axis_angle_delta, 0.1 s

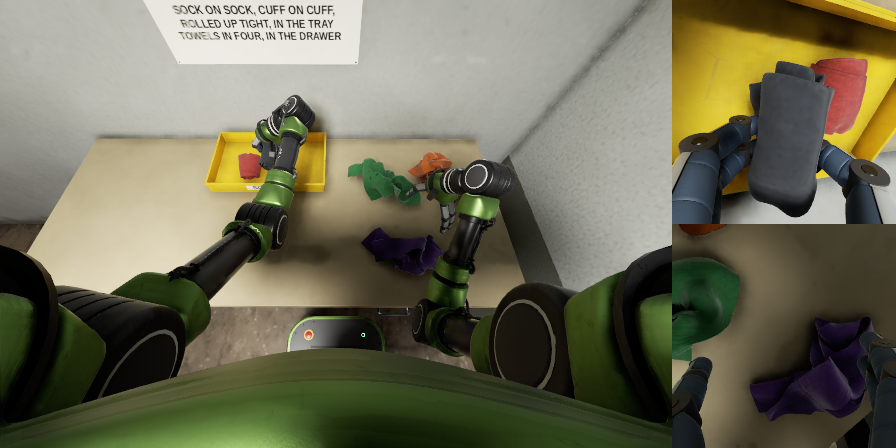R 466 -275 938, 0 0 -100, -79 -61 0, 126, tips 0 -75 145, 12 74 147, -12 74 146. L 719 240 911, 18 30 -94, -8 95 29, 20, tips 0 18 146, 12 -18 147, -12 -18 147. Base. Head 0 63. Camera 98 -1 1573, 45 0 -89, 0 -100 0

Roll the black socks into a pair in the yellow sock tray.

right position: 0.0 0.0 0.0; rotation: 0.02 -1.00 0.05 0.1; thumb: 0.0 0.0 0.0; index: 0.0 0.0 0.0; middle: 0.0 0.0 0.0
left position: 0.0 -1.7 -1.5; rotation: 0.97 0.03 0.24 2.1; gripper: 1.7; thumb: 0.0 -0.2 -0.1; index: 0.0 0.1 0.0; middle: 0.0 0.2 0.0
base: 0.0 0.0 0.0
head: 0.1 0.0
